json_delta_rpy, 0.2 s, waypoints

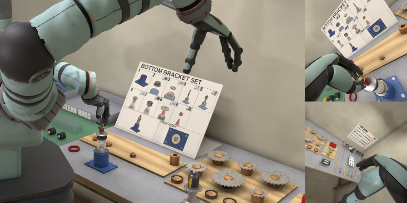R 331 -430 588, 0 0 -100, 100 0 0, 81, tips 13 -10 103, 18 89 104, 3 90 105. L 366 308 165, 0 0 -100, -71 -70 0, 12, tips 13 -26 105, 20 -51 106, 5 -50 105. Base. Camera -165 -1240 858, 40 85 -35, 91 -41 5

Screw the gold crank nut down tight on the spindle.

{"right": {"position": {"x": 0.1, "y": 0.0, "z": 0.0}}, "left": {"position": {"x": -0.4, "y": -0.2, "z": -0.4}, "rotation": {"roll": 0.0, "pitch": 0.1, "yaw": -14.0}, "grip": 0.00, "thumb": {"thumb_x": 0.0, "thumb_y": -8.0, "thumb_z": -2.0}, "index": {"index_x": -1.0, "index_y": 4.0, "index_z": -1.0}, "middle": {"middle_x": 0.0, "middle_y": 4.0, "middle_z": -1.0}}}
